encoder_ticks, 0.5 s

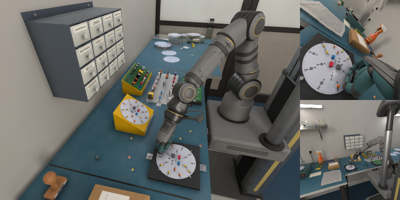R joints -19 13 26 118 22 16 -39, 353 335 14, 0 0 -100, 48 88 0, 0, tips 15 28 91, 17 44 92, 5 36 59. Torso joints 367. Base. Camera 325 704 488, 18 -80 -58, -97 -22 1
1831,2196,2338,3395,2299,2225,1610,0,15,28,91,17,44,92,5,36,59,367,0,0,2048

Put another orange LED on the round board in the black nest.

1831,2196,2338,3395,2299,2225,1610,12,14,20,91,15,56,92,5,36,61,367,0,0,2048
